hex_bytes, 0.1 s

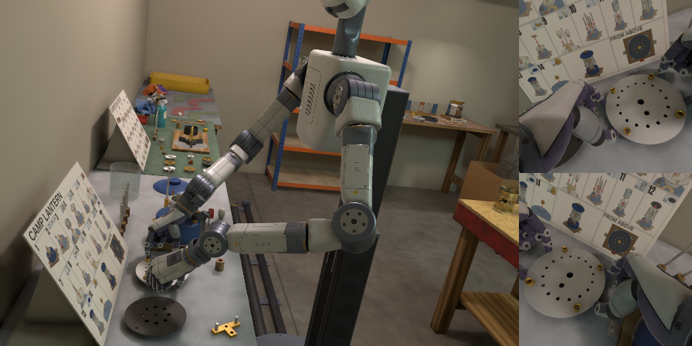R -181 695 1149, 8 94 -33, -97 -1 -25, 33, tips 14 14 124, 15 80 125, 6 44 74, -10 40 66, -22 39 60. L -145 695 1011, -8 94 32, 97 0 24, 33, tips 13 -14 125, 15 -80 125, 6 -44 74, -10 -40 66, -21 -39 60. Base. Camera 1538, 5 33 94, 99 -15 0

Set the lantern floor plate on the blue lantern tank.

8157F375A800800800AA580080080080080080080080080080080080080080080085A808773800800800AE080A7F47FC800800800800800800800800800800800800800800800
